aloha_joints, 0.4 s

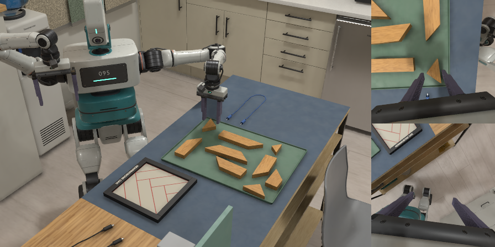R joints -26 135 66 111 -41 98 -120, 317 -196 254, 0 0 -100, 0 -100 0, 128. L joints 127 92 -112 117 95 -103 -16, 331 442 57, 0 0 -100, -67 -75 0, 58. Torso joints 202. Base. Camera 1883 -71 1120, -81 20 -55, 25 97 -1
[2.215, 1.608, -1.963, 2.044, 1.666, -1.804, -0.278, 0.45, -0.454, 2.363, 1.159, 1.935, -0.724, 1.719, -2.088, 1.00, 0.202, 0.000, 0.000, 0.000]

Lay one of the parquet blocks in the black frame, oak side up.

[2.162, 1.626, -1.992, 2.060, 1.623, -1.735, -0.285, 0.45, -0.454, 2.363, 1.159, 1.935, -0.724, 1.719, -2.088, 1.00, 0.202, 0.000, 0.000, 0.000]
